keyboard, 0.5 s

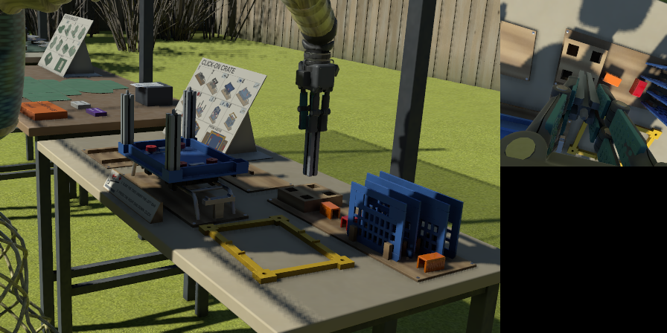R 171 345 1641, 2 100 0, 53 -1 -85, 25. Base. Camera 562, 1 27 96, 100 -5 0

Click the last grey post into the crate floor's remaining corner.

> a110 r46 s17 x25
